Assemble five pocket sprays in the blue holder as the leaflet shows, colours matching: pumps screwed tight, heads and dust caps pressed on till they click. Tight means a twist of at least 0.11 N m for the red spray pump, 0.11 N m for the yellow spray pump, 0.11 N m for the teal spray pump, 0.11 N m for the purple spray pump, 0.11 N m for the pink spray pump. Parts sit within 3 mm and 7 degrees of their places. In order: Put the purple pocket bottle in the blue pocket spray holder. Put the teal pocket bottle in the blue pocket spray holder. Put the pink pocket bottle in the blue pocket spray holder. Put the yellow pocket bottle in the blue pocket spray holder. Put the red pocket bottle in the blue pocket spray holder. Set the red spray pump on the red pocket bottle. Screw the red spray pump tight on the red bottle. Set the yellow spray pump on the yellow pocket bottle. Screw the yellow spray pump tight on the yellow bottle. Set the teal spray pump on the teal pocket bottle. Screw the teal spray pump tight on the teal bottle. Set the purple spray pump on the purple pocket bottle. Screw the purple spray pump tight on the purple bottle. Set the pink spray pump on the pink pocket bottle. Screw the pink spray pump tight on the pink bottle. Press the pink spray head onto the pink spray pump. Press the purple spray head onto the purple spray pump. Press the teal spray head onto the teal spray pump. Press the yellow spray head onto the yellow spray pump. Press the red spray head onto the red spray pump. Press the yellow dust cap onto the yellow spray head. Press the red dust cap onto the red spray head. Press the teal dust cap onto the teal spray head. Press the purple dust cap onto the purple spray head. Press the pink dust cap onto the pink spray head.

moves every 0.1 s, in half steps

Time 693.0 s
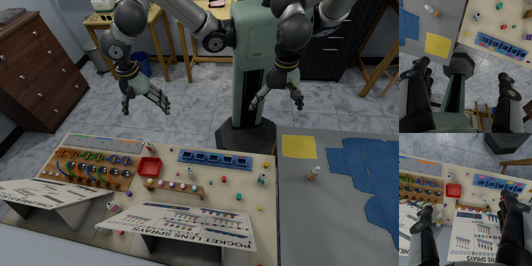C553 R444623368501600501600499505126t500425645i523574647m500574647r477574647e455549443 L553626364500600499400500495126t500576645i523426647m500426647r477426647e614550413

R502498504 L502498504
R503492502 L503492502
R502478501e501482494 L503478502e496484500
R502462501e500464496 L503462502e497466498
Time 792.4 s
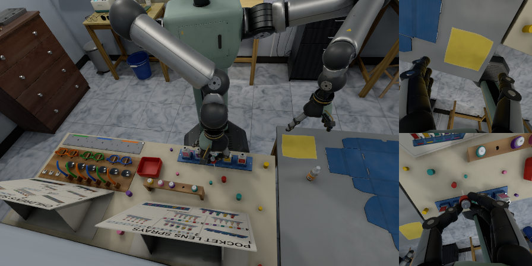C553 R501660338494600503403493525010t500486644i523513647m500514646r477587641e451557386 L596671371500600499400500496126t500576645i523426647m500426647r477426647e635580430

R546498531501412503500e543496510
R550498533501414503500e539500510
R553500536499412502500e537504509
R557502538499416502500e539504510
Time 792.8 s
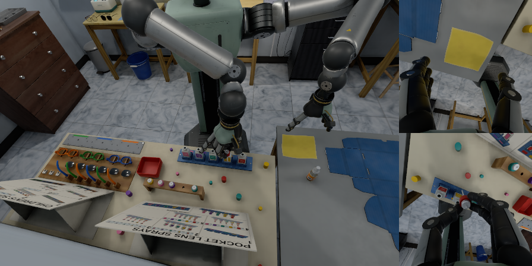C553 R512660345491600498408491462010t500486644i523513647m500514646r477587641e459557388 L596671371500600499400500496126t500576645i523426647m500426647r477426647e635580430

R558504539499422502500e538508507
R557506538499440502500e539510505
R548508532499464502500e538510507
R537510523500482500500t500506498i500494498m500496499
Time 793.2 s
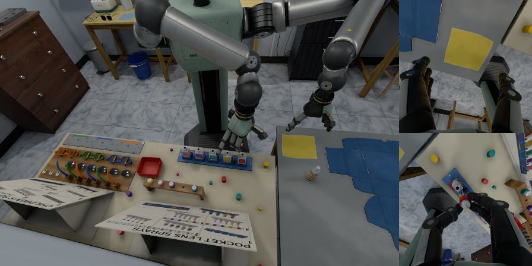C553 R524662352491599494430490430010t500486644i523513647m500514646r477587641e467558390 L596671371500600499400500496126t500576645i523426647m500426647r477426647e635580430

R521508515t500504498m500497499
R506504509
hold
Rt500505498i500495498
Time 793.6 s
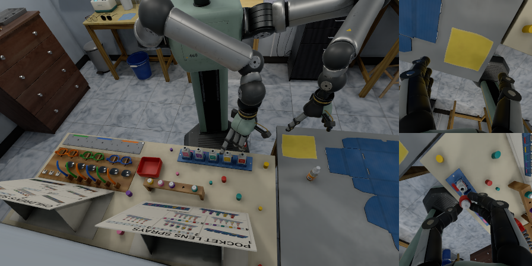C553 R526663353492599494430490429011t500486644i523513647m500514646r477587641e469559391 L595671371500600499400500496126t500576645i523426647m500426647r477426647e635580430

R499498502
R499500502
R499502502499500502500
R499506502498500503500e511514497
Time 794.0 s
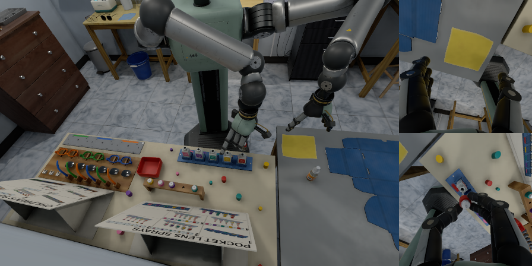C553 R526663353491599494430489429011t500486644i523513647m500514646r477587641e470559391 L596671371500600499400500496126t500576645i523426647m500426647r477426647e635580430

R501512503498500503500e511522493
R501518503498500503500e511524490
R499528502e508534484
R496538502e501540479
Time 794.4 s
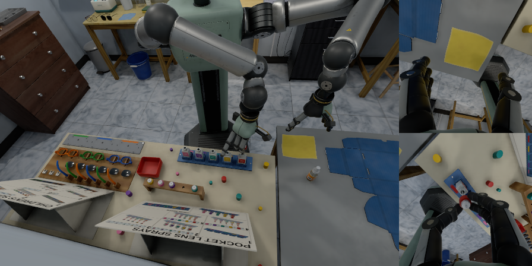C553 R527669353489599493431487429011t500486644i523513647m500514646r477587641e471564388 L596671371500600499400500496126t500576645i523426647m500426647r477426647e635580430

R496542502e502538482
R499538502e506532487
R499532502e506528490
R498524503e504526490
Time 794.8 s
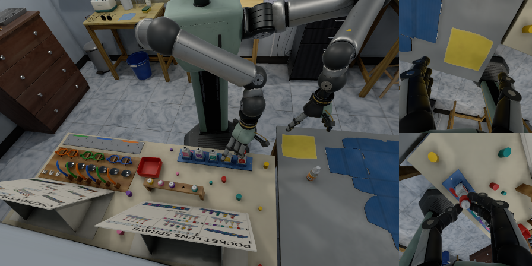C553 R526677353489599493431487429011t500486644i523513647m500514646r477587641e472571385 L596671371500600499400500496126t500576645i523426647m500426647r477426647e635580430

R498516503e503522492
R497508501e500518493
Re500512496
hold
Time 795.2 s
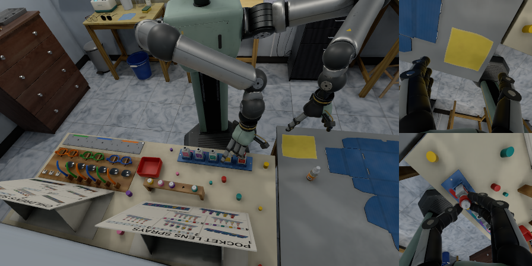C553 R526678353489599493431487429011t500486644i523513647m500514646r477587641e471574384 L596671371500600499400500496126t500576645i523426647m500426647r477426647e635580430

hold
R498504503
R498510503500508500500
R501508506500550500500
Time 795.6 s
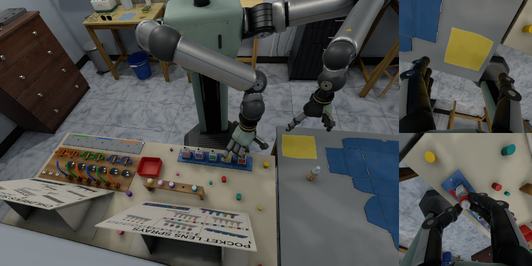C553 R526680353488599494426487434011t500486644i523513647m500514646r477587641e471575383 L596671371500600499400500496126t500576645i523426647m500426647r477426647e635580430

R506502506500594500500
R510500504500614500500
R509498501500618500500t500506498i500494498m500496499e522528502
R507498500500620500500t500507498i500493498e520512505
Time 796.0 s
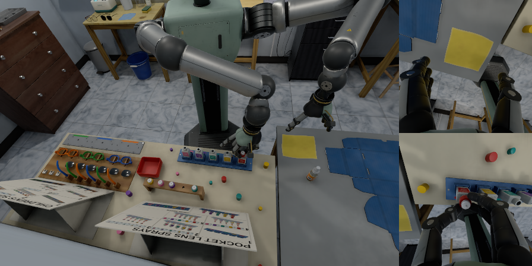C553 R529680354487599505402487512011t500486644i523513647m500514646r477587641e475582383 L596671371500600499400500496126t500576645i523426647m500426647r477426647e635580430

R507498497500620500500m500495498e511510502
R503500495500622500500i500493497e496512495
R501498494500620500500
R500498493500620500500
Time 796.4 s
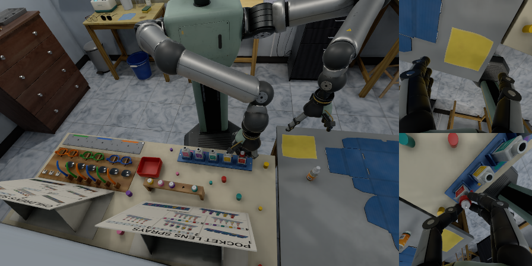C553 R531680352496599513448486585010t500486644i523512647m500514646r477587641e473585381 L596671371500600499400500496126t500576645i523426647m500426647r477426647e635580430

R498500492500620500500
R495500492500620500500
R494500494502618501500
R492500495502620501500
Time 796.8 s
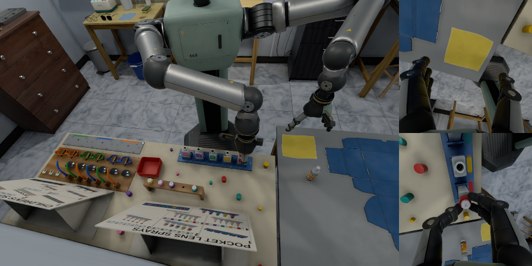C553 R530680350507599512533486593010t500486644i523513646m500514646r477587641e463593376 L596671371500600499400500496126t500576645i523426647m500426647r477426647e635580430

R490500496499620502500
R489500498500622500500e451528488
R488500500500620500500
R488498500500614500500
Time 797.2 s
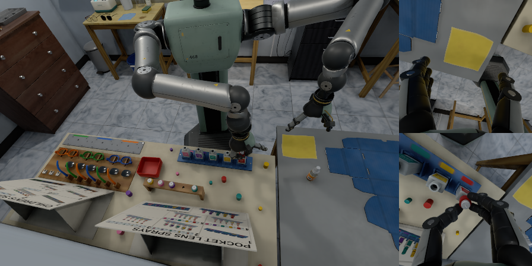C553 R529680349513599502594487532010t500486644i523512646m500513646r477587641e452599373 L595671371500600499400500496126t500576645i523426647m500426647r477426647e635581430

R491498504500606500500e483504497
R492500505500606500500e489490498
R491500506500608500500e502480501
R493498507500608500500e508476503
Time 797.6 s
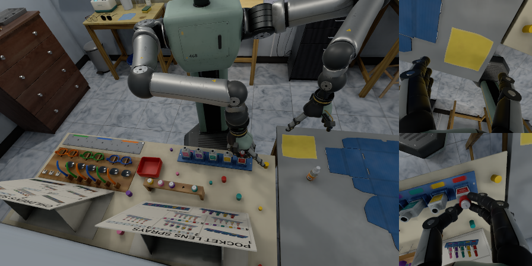C553 R527680349511599493592487464010t500486644i523512646m500513646r477587642e449598373 L596671371500600499400500496126t500576645i523426647m500426647r477426647e635580430

R495498508500608500500e522462507
R495498508500592500500t500504499i500496499m500498500e524462508
R497498505500550500500t500501500i500499500m500499500e517474506
R499498502500494500500t500499500i500501500m500501500
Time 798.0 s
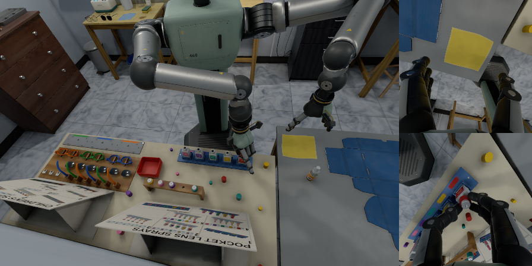C553 R526680350505599488556488418011t500486645i523513647m500514646r477587642e453591374 L596671371500600499400500496126t500576645i523426647m500426647r477426647e635580430

R499498497502438501500e496482502
R503498495505400503500t500499500i500501500m500501500
R508498495505384503500t500499500m500501500
R510498499504382505500t500496499i500503499m500504499e529474511
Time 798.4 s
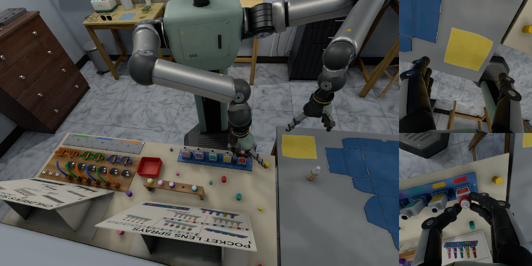C553 R528680349509600497597491476014t500484645i523515647m500515646r477587641e454587375 L595671371500600499400500496126t500576645i523426647m500426647r477426647e635580430

R509496501501380506500t500492499i500507499m500507500r500507495e540466515
R510496504500378507500t500493500r500511492e547466520
R507496504499380506500r500512491e548470521
R505498508497382505500r500509493e543470522
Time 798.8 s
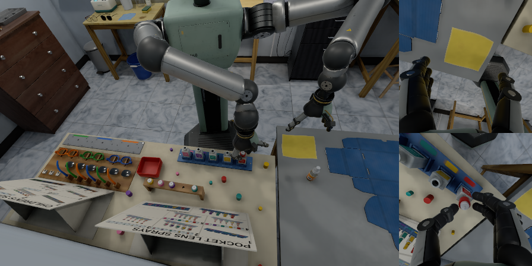C553 R530680350504600502579496561027t500477645i523522646m500521646r477597634e463579379 L596671371500600499400500496126t500576645i523426647m500426647r477426647e635580430

R504498509495380504500r500506495e540470523
R503498511495382504500r500504497e535468524
R500498512496380502500e523478517
R497498512497380501500e513486510
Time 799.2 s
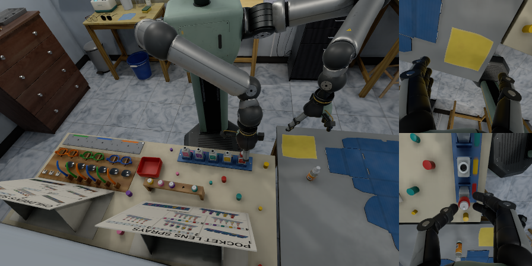C553 R530680351500600501501499600028t500477645i523522646m500522646r477601630e469573383 L596671372500600499400500496126t500576645i523426647m500426647r477426647e635580430

R495498511498382499500r500501499e510482511
R495498508498386499500r500502498e508484510
R493498507498384499500e505488508
R493498507500384500500e501492506
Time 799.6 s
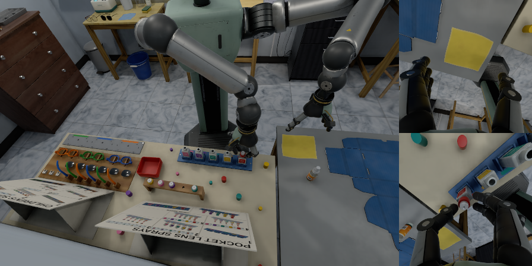C553 R529680353500600501425500566028t500477645i523522646m500522646r477601631e470569385 L596671371500600499400500496126t500576645i523426647m500426647r477426647e635580430

R491498506500388500500e502494504
R491498504500388500500e503490507
R490498501500386500500e503490507
R490498501500386500500t500501500m500499500r500502498e501492506
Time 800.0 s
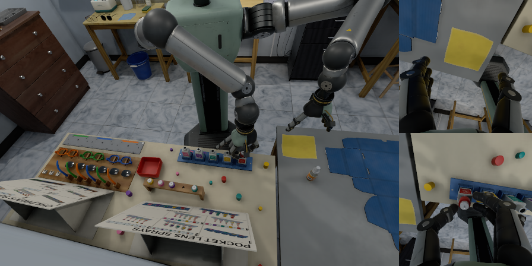C553 R528680353500600501401500486028t500477645i523522646m500522646r477601631e470566387 L596671371500600499400500496126t500576645i523426647m500426647r477426647e635580430

R491498499500388500500t500504500i500496500m500496500e499498502
R492498497498390499500e499498502
R492498497498422499500t500504500m500496500
R496498500500468500500t500504500i500496500m500496500
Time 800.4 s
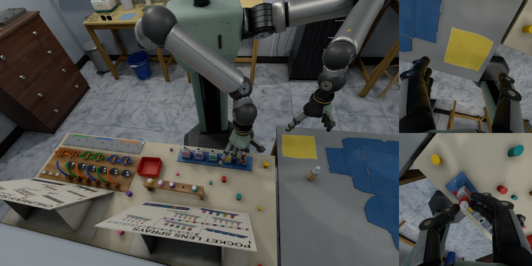C553 R526680352500600500430500429020t500480645i523519646m500518646r477600631e470565387 L596671371500600499400500496126t500576645i523426647m500426647r477426647e635580430

Rt500504500i500496500m500496500
Rt500504500i500496500m500496500
R496498502500504500500t500502500i500496500m500499500
R500498504500540500500t500499500i500496500m500501500e479536473
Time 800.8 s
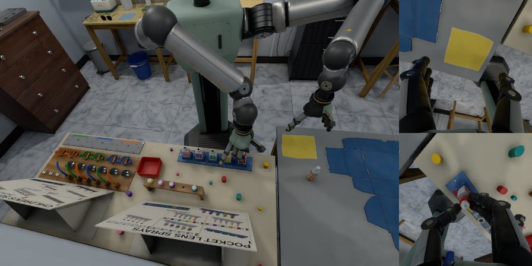C553 R526680352500600500426500432015t500483645i523514646m500516647r477600631e470565388 L596671371500600499400500496126t500576645i523426647m500426647r477426647e635580430

R503500507500588500500i500496501e461572452
R501500506500612500500i500499500
R502500504500618500500t500505498m500497499r500502498
R507498504500620500500t500508497i500498498m500494498r500499500
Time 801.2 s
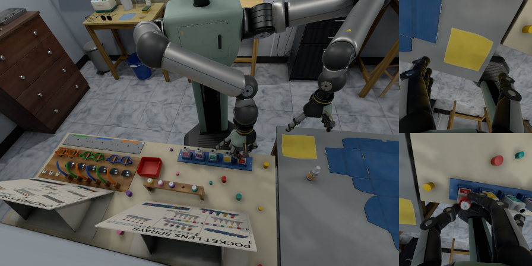C553 R528680353500600501400500508015t500483644i523512646m500516646r477600632e463576380 L595671371500600499400500496126t500576645i523426647m500426647r477426647e635580430

R508498503500616500500t500510497i500496498m500492498r500496503
R507498500500616500500i500495498r500494505
R504500498500618500500t500507498r500495504e510530495
R502500497502618501500t500506498r500497502
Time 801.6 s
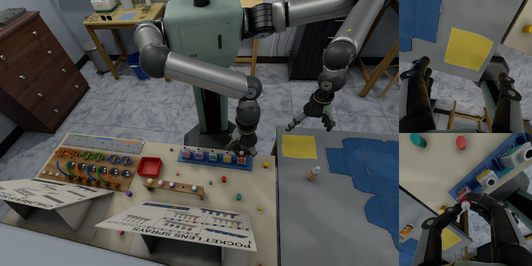C553 R529680353500600501442500582012t500485644i523512646m500515646r477592638e463584378 L596671371500600499400500496126t500576645i523426647m500426647r477426647e635580430

R503498495500622500500r500497502e512514500
R501498494500622500500e512502503
R500498493499622502500r500497502e512504503
R499498494500618500500e511504502
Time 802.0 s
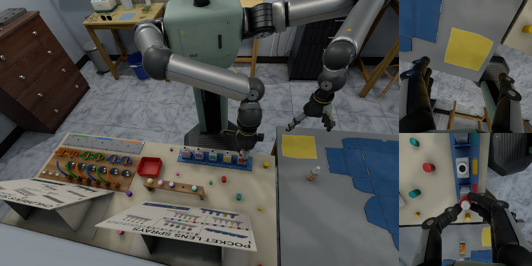C553 R530680351500600501529499596012t500485644i523512646m500515646r477589640e464586378 L596671371500600499400500496126t500576645i523426647m500426647r477426647e635580430

R496498495500618500500e506502501
R493498496500618500500e503506499
R490498496500616500500e501506498
R490498496500616500500e498504499
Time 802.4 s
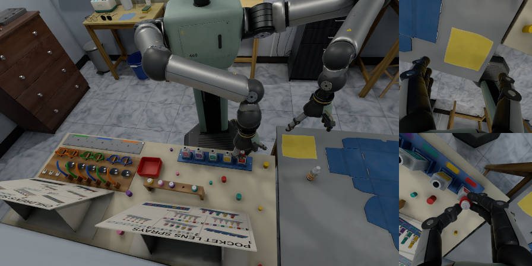C553 R529680349500600501592500539012t500485644i523512646m500515646r477587641e464586377 L596671371500600499400500496126t500576645i523426647m500426647r477426647e635580430

R489498498500614500500e498504499
R490498501500614500500e495510497
R489498503500616500500e493510496
R490500505500614500500e493510496
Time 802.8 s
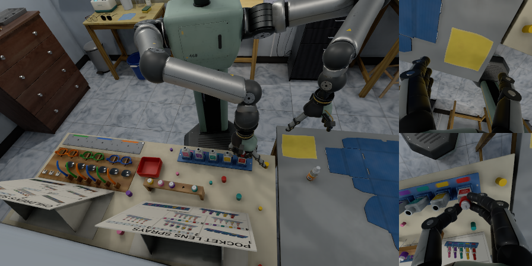C553 R527680349500600501590500457012t500485644i523512646m500515646r477587641e462587377 L596671371500600499400500496126t500576645i523426647m500426647r477426647e635580430

R491500506500614500500e497504498
R493498507500598500500t500504499i500497499m500496499e500500500
R495498504500552500500t500501500i500499500m500499500e503494502
R499498502500496500500t500499500i500501500m500501500e510484506
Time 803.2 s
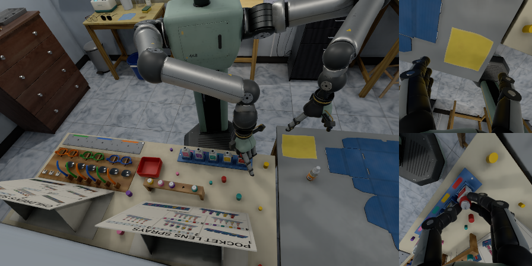C553 R526680350500600501556501417014t500484645i523512646m500515647r477587641e461587376 L596671371500600499400500496126t500576645i523426647m500426647r477426647e635580430

R502498501500440500500e517474511
R503498499500404500500t500499500i500501500m500501500
R506498499500386500500i500501500m500501500
R507498500498382499500t500496500i500504500m500504500
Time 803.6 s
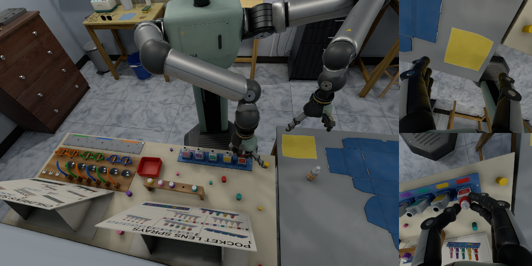C553 R528681349500600501597501474016t500483645i523514646m500517647r477587641e464581379 L596671371500600499400500496126t500576645i523426647m500426647r477426647e635580430

R506498501498382499500t500493500i500508500m500506500r500507495
R506498506500380500500i500507500r500508494
R506498506500382500500t500496500m500503500r500508494e526470519
R505498508500380500500r500509493e522466521
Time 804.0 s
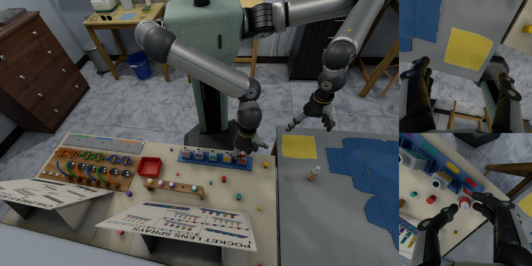C553 R529681350499600500581500559028t500477645i523522646m500522647r477595635e468575382 L596671371500600499400500496126t500576645i523426647m500426647r477426647e635580430

R504498509501382498500r500508494e520476517
R502498508501384498500r500506495e511490509
R499498509500386500500e503500502
R498498511498386499500e503502499
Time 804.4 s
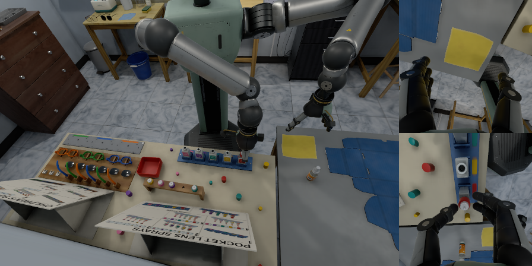C553 R530681351500600501507499600028t500476645i523522647m500522647r477602630e470571384 L596671371500600499400500496126t500576645i523426647m500426647r477426647e635580430

R496498510498384499500e501494503
R495496508500386500500e502494504
R494498510500386500500e504492505
R493498507500388500500e503490507
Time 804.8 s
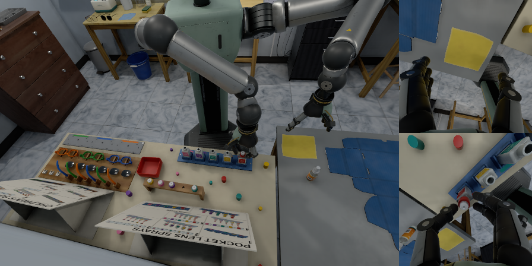C553 R529680353500600501429499571028t500476645i523522647m500522647r477602629e470569385 L596671371500600499400500496126t500576645i523426647m500426647r477426647e635580430

R490498505500386500500e500492504
R490498505500388500500e501494503
R491498504500386500500e501494503
R490498501500384500500m500499500e501496503
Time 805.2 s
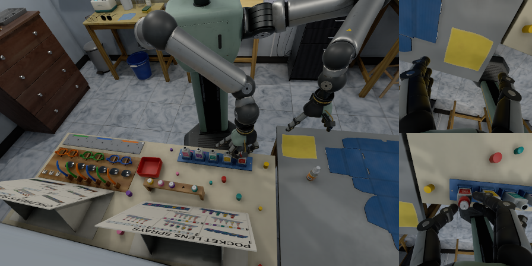C553 R528680353499600501400499493028t500476645i523522647m500522647r477602629e470567386 L596671371500600499400500496126t500576645i523426647m500426647r477426647e635580430

R491500499501386498500t500504500i500496500m500496500e502496504
R492498497501388498500t500505500i500495500m500494500e502496504
R492498497498414499500t500505500e502500501
R494498499498456499500t500505500i500495500m500494500e501502498
